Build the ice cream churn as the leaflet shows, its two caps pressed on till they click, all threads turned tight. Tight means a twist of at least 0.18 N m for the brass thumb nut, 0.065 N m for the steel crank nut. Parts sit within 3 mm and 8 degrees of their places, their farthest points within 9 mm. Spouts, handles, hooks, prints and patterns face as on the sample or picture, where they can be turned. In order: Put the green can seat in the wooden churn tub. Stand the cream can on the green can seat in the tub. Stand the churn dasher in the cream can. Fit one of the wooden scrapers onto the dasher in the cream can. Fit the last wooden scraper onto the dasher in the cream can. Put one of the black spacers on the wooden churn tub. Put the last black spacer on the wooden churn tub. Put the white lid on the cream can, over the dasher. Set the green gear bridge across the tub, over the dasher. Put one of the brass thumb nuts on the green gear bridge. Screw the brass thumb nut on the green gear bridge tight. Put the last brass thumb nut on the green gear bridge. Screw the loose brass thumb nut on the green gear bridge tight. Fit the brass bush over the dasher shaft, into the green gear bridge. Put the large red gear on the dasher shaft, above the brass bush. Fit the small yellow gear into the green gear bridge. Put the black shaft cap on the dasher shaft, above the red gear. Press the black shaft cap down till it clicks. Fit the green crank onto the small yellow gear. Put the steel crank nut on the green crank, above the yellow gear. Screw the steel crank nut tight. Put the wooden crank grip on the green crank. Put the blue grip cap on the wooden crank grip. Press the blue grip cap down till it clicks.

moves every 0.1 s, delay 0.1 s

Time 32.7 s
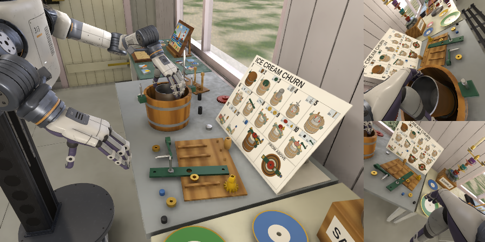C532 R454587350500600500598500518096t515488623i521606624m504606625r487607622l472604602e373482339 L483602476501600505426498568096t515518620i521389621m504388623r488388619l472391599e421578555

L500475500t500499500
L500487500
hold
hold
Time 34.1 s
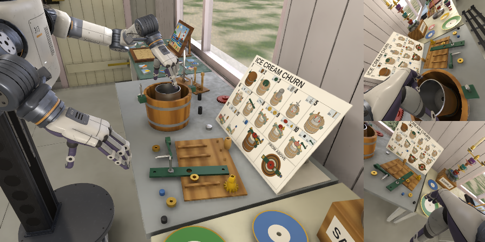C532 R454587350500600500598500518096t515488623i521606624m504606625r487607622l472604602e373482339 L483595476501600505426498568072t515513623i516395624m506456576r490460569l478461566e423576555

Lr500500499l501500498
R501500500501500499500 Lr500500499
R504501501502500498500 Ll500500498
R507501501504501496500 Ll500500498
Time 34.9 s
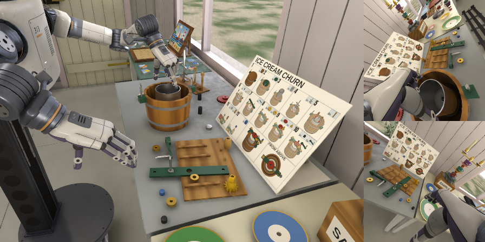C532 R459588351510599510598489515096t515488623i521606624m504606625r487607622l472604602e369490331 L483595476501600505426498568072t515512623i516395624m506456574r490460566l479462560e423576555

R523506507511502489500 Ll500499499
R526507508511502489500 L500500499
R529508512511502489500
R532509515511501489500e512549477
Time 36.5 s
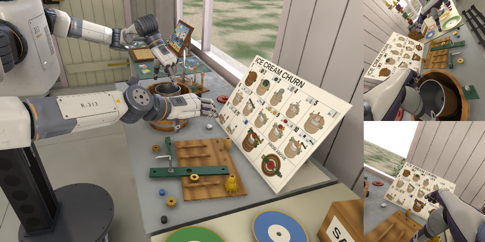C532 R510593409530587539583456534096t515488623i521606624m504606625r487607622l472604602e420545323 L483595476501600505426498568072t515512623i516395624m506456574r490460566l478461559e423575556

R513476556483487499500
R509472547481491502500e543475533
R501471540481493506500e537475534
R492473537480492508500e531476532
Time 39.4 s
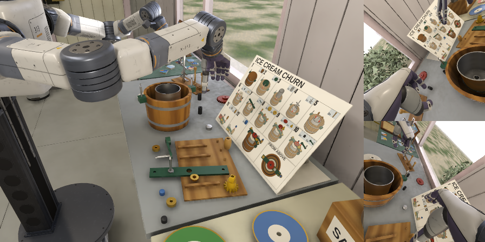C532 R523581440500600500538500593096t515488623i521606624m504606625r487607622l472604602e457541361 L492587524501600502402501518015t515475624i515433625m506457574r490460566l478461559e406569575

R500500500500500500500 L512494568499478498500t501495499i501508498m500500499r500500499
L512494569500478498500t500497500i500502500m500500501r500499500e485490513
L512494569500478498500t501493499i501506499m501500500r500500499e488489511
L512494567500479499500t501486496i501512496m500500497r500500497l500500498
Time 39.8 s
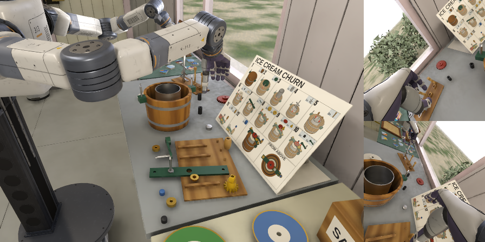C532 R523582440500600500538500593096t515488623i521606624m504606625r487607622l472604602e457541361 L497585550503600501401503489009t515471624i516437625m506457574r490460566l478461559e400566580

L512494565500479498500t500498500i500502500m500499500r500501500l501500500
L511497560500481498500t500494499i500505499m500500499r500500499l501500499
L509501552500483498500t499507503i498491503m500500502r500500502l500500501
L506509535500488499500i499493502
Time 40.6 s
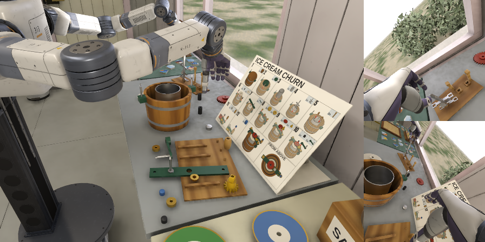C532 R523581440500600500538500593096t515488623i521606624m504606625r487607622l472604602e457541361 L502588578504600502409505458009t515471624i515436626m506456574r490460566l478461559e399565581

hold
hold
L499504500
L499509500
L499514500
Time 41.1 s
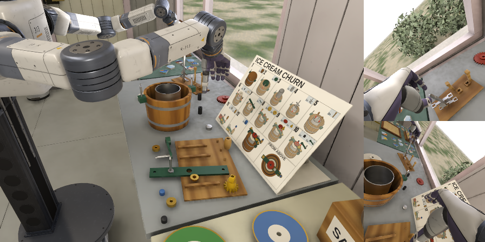C532 R523581440500600500538500593096t515488623i521606624m504606625r487607622l472604602e457541361 L502588578505600502409505458010t515471625i515436626m506456574r490460566l478461559e399565581

L500518500t500494500i501506500
L500518500
L500516500t500494500i501506500
L500509500t500494500i500506500
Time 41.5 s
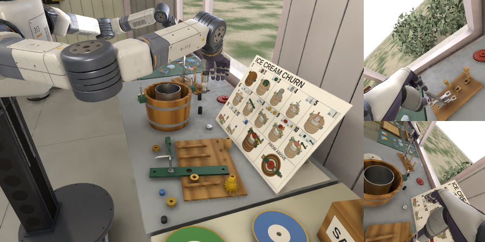C532 R523581440500600500538500593096t515488623i521606624m504606625r487607622l472604602e457541361 L502594578505600502410505458004t515467625i516440626m506456574r490460566l478461559e398568581

Lt500495500i500506500
hold
Lt501493498i502508497r500500499
Lt501487495i502514494m500500497r500500497l501500498
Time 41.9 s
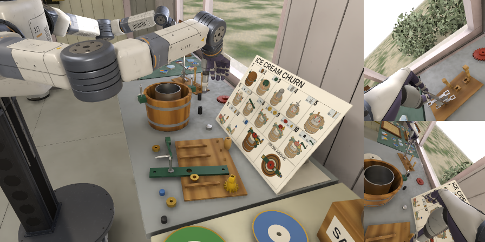C532 R523581440500600500538500593096t515488623i521606624m504606625r487607622l472604602e457541361 L502596578505600502409505458000t515464625i516444627m506456574r490460566l478461559e397568580

L500496500t502481492i503518492
L500486500m500500497r500500497l501499497
L499472497500498499500t502481493i503518493m500500497r500500497
L498461493499495499500m500500497r500500497l500500498e508485501
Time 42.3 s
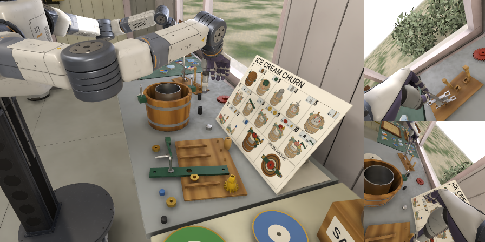C532 R523582440500600500538500593096t515488623i521606624m504606625r487607622l472604602e457541361 L502594578505600502410505458000t515462624i516446626m506456571r490460563l479460556e398567581

Re499496499 L496456480498490499500m500500497r500500497l500500498e511484499
L493455463498487499500
L490460447498485499500m500500497r500499497l500499498
L487467437498485499500
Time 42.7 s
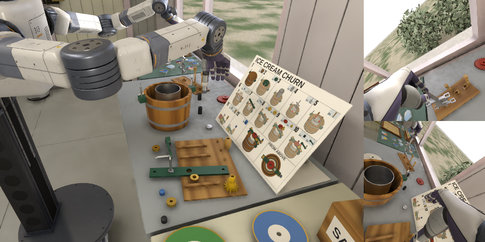C532 R523581440500600500538500593096t515488623i521606624m504606625r487607622l472604602e457540361 L500578569506600501416506446000t514462624i516445626m506456567r490460559l479460554e404562579

L486474433498484499500t503482493m500500497l500499498
L486478431498484499500i503519492m500499497r500499498l500499498e535494475
L486480431498484499500e536482475
L486480432498485499500e532464479
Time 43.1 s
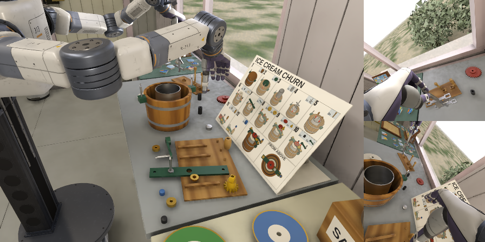C532 R523581440500600500538500593096t515488623i521606624m504606625r487607622l472604602e457540361 L495569547508600500427506432000t514462624i520446626m506456564r490459557l478458552e412561573

Re499499500 L486480433498485499500i494515493r499498499e527438483
Re501499500 L486480433497485498500e523420479
L485480432498484498500t506492497i496507496e522413469
L485480432498484498500i499507496e520419457
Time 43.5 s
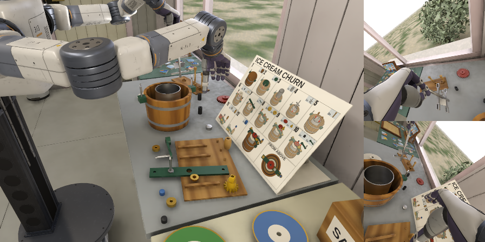C532 R523582440500600500538500593096t515488623i521606624m504606625r487607622l472604602e457540361 L489560519512599499444506417000t510451620i520456622m506455563r490457556l478458551e425534562

L485479430498484499500e519427446
L485482430498484498500e516438438
L486489433498484498500i501506497e511447435
L488503443499486498500e506458440
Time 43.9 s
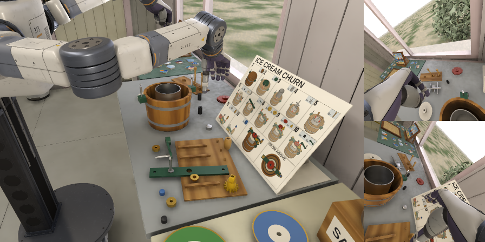C532 R523581440500600500538500593096t515488623i521606624m504606625r487607622l472604602e457539361 L483553493515599500463506407000t508451620i518457622m506455563r490457556l478458551e431509540

L491516457499488499500t508495499i501505498m500499499l500500499e502470451
L495525476499493499500t507504502i500496502m500499498r500499498l500499498e500483469
L498524492499496499500t506507503i500494503m500500501r500500501l501500500e499492485
L499515500499499500500m500501503r500501503l501501502e499497496
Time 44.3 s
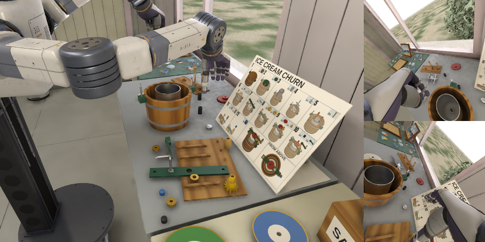C532 R523582440500600500538500593096t515488623i521606624m504606625r487607622l472604602e457539361 L480559478517599502476506403000t508453621i518455623m506454562r490457555l478457550e432500526

L500505501i500495502m500501504r500501504l501502504
Lm500501504r500501503
Lt505504501i500495502r500501502
Lt505505501l500500501
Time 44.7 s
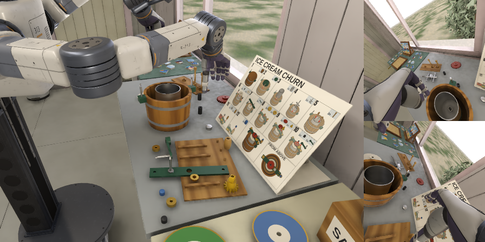C532 R523581440500600500538500593096t515488623i521606624m504606625r487607622l472604602e457539361 L480561478517599501477505403000t508454621i519455623m506456566r490458559l478459554e432500526

Li501495502m500500501r500500501
R500500500 L500500504500501500500t504506502i501494502r500500501
L500500514499503498500t504510502i501489503m500500503r500500502l501500502e491490512
L500504527499505496500t503517503i500481504m500500505r500500503l500500503e485487524
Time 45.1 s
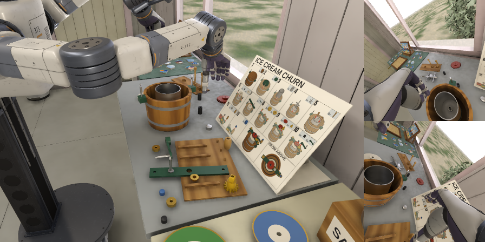C532 R523581440500600500538500593096t515488623i521606624m504606625r487607622l472604602e457539361 L480561479517599501476505403000t509455620i520455623m506456568r490458560l478459554e432500526

L499514541499507495500t502517502i499481502m500500506r500499503l501501505e482493539
L499525550498509494500t501510501r500500502l501502503e482507552
L499533558497511493500r500500502l501501502e480521564
L500537562497512492500t501501500i498499499l500500501
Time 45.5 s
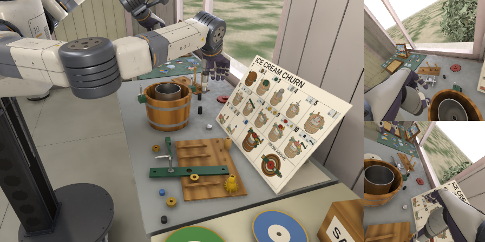C532 R522581440500600500538500593096t515488623i521606624m504606625r487607622l472604602e457539361 L480566491522597498468505405013t512473623i519434627m506456574r490458564l479461559e426498539

L499539564497513492500t501500500r500501501
L499538564496513492500t501499501i498501500r500501501
L499538564496513492500t501499501i498501500
L499538563495512493500r500501501e446546559
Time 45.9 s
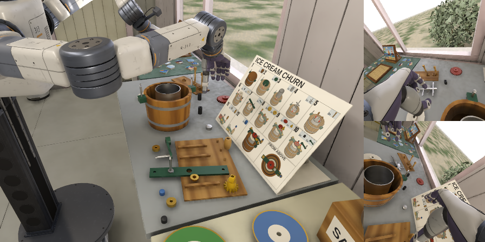C532 R523581440500600500538500593096t515488623i521606624m504606625r487607622l472604602e457539361 L481582518532594487452504412014t513474624i517433626m506456574r490459565l479461560e410513571

L499540564495512493500t502499500i499501499e440553553
L500541562495512493500
L500544560495512492500t501500500e441549532
L501548556495512492500
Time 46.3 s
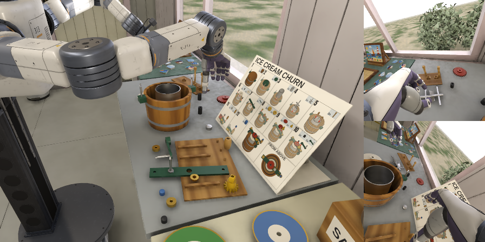C532 R523581440500600500538500593096t515488623i521606624m504606625r487607622l472604602e457539361 L481597541537590475438504421013t515473624i516434625m506456574r490460566l479461560e388532588

L501554551495512493500
L501556543494512493500
L501556532494510494500
L501551521495508495500
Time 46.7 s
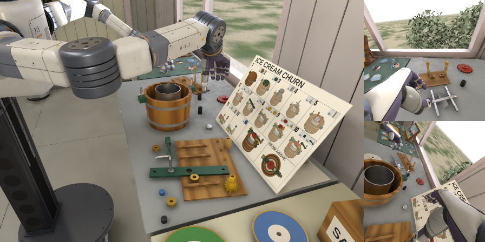C532 R523581440500600500538500593096t515488623i521606624m504606625r487607622l472604602e457539361 L481617558540584463427504432013t515473624i516434625m506456574r490460566l479461560e377543592

L501541510497506497500
L501529504498504498500
L501515500
hold
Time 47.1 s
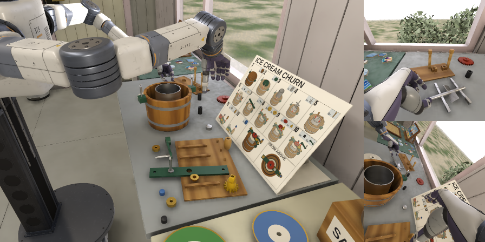C532 R523581440500600500538500593096t515488623i521606624m504606625r487607622l472604602e457539361 L481631562539581456422504438013t515473624i516434625m506456574r490460566l479461560e378550591

hold
hold
hold
L499503500500499501500
L498507500e503502499
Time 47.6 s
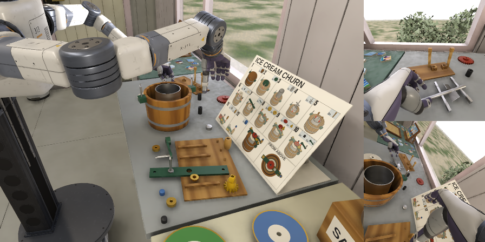C532 R523581440500600500538500593096t515488623i521606624m504606625r487607622l472604602e457539361 L481632562540581456422504437013t515473624i516434625m506456574r490460566l479461560e378550591

L498513499e503504499
L499516500500499500500e505507498
L499516500
L500513500
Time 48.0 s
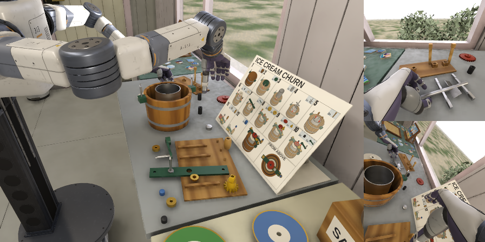C532 R523581440500600500538500593096t515488623i521606624m504606625r487607622l472604602e457539361 L481637562540581457423504436013t515473624i516434625m506456574r490460566l479461560e379552591

L500508500
hold
Lt498497500i500504500
hold
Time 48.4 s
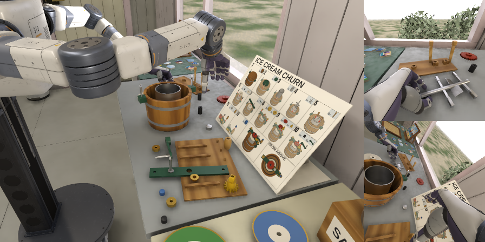C532 R522581440500600500538500593096t515488623i521606624m504606625r487607622l472604602e457539361 L481638562540581457423504436012t517472624i516434625m506456574r490460566l479461560e380554590

Li500504500
Lt497497500i500505500
hold
Lt497497500i500505500
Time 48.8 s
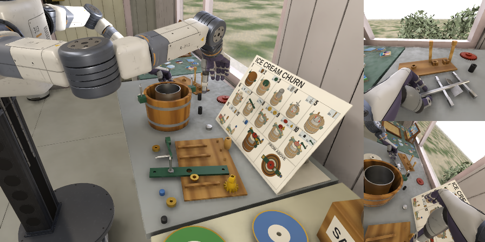C532 R522581440500600500538500593096t515488623i521606624m504606625r487607622l472604602e457539361 L481638562540581457423504436006t518469624i516440626m506456574r490460566l479461560e380554590

Lt498496500i501505500
Li501505500
Lt498496500i501505500
Lt497499500i500502500
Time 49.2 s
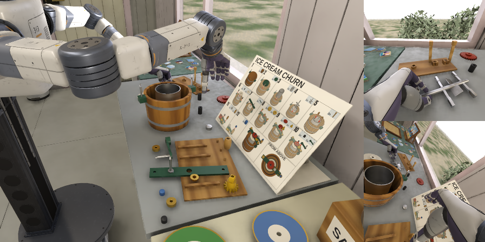C532 R522581440500600500538500593096t515488623i521606624m504606625r487607622l472604602e457539361 L481638562540581457423504436002t518468625i516445626m506456574r490460566l479461560e380554590

Lt498494498i501507497m500500499r500500499l500500499
Lt498488496i502512495m500500497r500500497l500500497
Lt498485495i502514494l501500497
Li502512495m500500497r500500497
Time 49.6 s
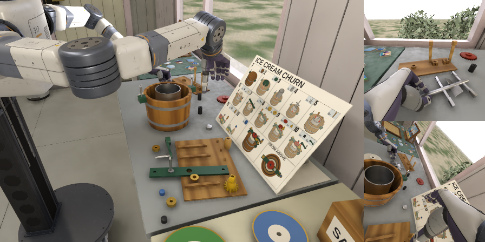C532 R522581440500600500538500593096t515488623i521606624m504606625r487607622l472604602e457539361 L481639561540581457423504436000t518467624i516447625m506456572r490460563l479461557e380554590

Li502513495m500500497r500500497l501499497
Lm500500497r500500497
Lm500500497r500500497l500500498
Lm500500497r500500497l500500498
L501502500501500501500
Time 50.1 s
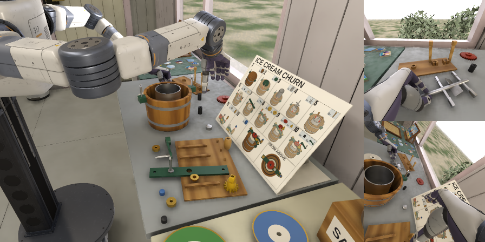C532 R522581440500600500538500593096t515488623i521606624m504606625r487607622l472604602e457539361 L481639561540581457423504436000t518467624i516447625m506456567r490460559l479460554e380554590

L501499500502500502500m500500497r500499498l500499498
L502496500504500503500
L501492499506500504500m500500497r500499499l500499498
L502488498507500505500t500490497i502509497m500499498r499499499
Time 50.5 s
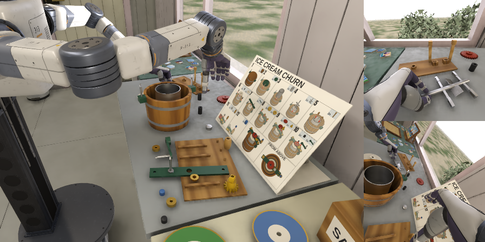C532 R523582440500600500538500593096t515488623i521606624m504606625r487607622l472604602e457539361 L481637562537584460423504436000t517466624i516447625m506456564r490459557l478459552e381551590

L501486498508500506500t500494498i501505498
L501489498506500506500m500500501r499498500l500500501
L501494499
Lr500499501
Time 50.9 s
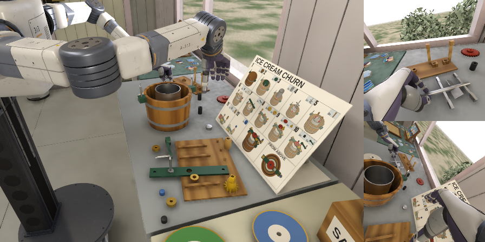C532 R523581440500600500538500593096t515488623i521606624m504606625r487607622l472604602e457539361 L481634561531589467423504437001t517467624i516446625m506455564r490458557l478459552e384546590

hold
hold
L501494499504500503500e501497500
L502487498508500506500e504496499
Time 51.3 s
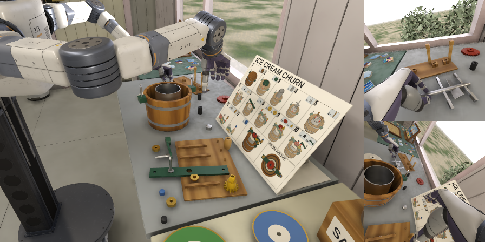C532 R523581440500600500538500593096t515488623i521606624m504606625r487607622l472604602e457539361 L481633561530590468423504436001t517467624i516446625m506455564r490457558l478459552e384546590

L504479495513500509500e509490498
L504476494516500511500e514489496
L505473492518500513500t501493499i501507498m500500501
L505474492518500515500t501491498i501508497m500501500
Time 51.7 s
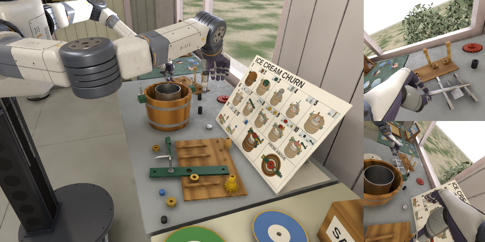C532 R523581440500600500538500593096t515488623i521606624m504606625r487607622l472604602e457539361 L482625560518597486422505437001t516467624i516446625m506455565r490457558l478459552e389542588

L506474491519500515500t501493498i501507498m500500499
L507476491519500515500t501491497i501508497r500500499
L508477491520500514500t501493498i501507498
L508479490519500515500t501492498i501508497e541479473
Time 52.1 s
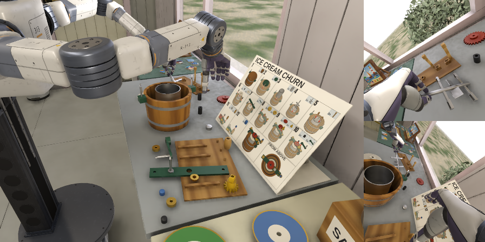C532 R523581440500600500538500593096t515488623i521606624m504606625r487607622l472604602e457539361 L483617558501600508421506438001t517466624i516446626m506455564r490457557l478459552e399537584

L508481489519500515500t502490497i502510496l500500499
L508481489519500514500t501492498i501508497m500500499r500499499
L508482489519500514500t501493498i501505498r500500499
L508482490518500513500m500500501r500500501l501500501
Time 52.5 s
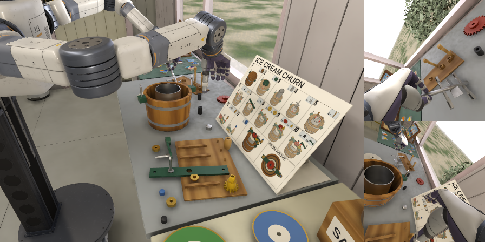C532 R523581440500600500538500593096t515488623i521606624m504606625r487607622l472604602e457539361 L486608555481592535420506440001t517467624i516446625m507455563r490457556l478459551e416528571

L508481490516500512500
L508480490515500511500
L507479491514500510500e521490471
L506480492512500509500i501507498e517489474
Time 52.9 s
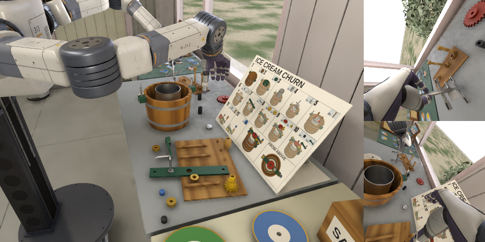C532 R523581440500600500538500593096t515488623i521606624m504606625r487607622l472604602e457539361 L488600552468579552419506442001t518466624i516446625m507455564r490457558l478459552e426525559

L504483494509500507500t501492498i501508498r500500499
L503486495507500505500t501490497i501510497m500500499l500500499
L501492498504500503500t501489497i502511496
Lt501488496i502512495r500500499
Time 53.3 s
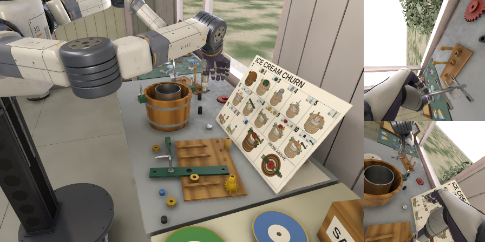C532 R523581440500600500538500593096t515488623i521606624m504606625r487607622l472604602e457539361 L489594550463571560419506442000t518466624i516446626m507455564r490457557l478459552e430522553

Lt501486495i502513494m500500499
Li502512495
Lt501486495i502513495r500499499
L500495499500501500500
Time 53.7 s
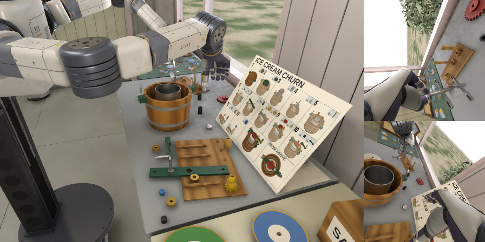C532 R523581440500600500538500593096t515488623i521606624m504606625r487607622l472604602e457539361 L489594550462571560419506442000t518465624i516446625m507455563r490457556l478459551e430522553

L500487498501503500500
L499476492501507500500
L497468483502510499500
L496463470502513499500e493474495
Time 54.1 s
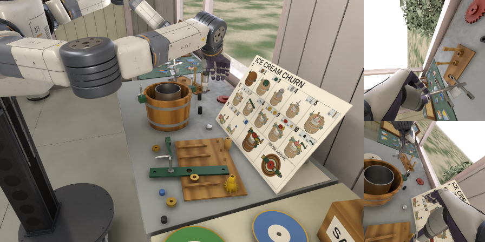C532 R523581440500600500538500593096t515488623i521606624m504606625r487607622l472604602e457539361 L489587547467570564414507449000t518464624i516446626m507455563r490457556l478459551e428518554

L494464456502516499500e496473488
L493466444502519499500e499474483
L492470437503520499500e503477478
L491473434503520499500e505479474
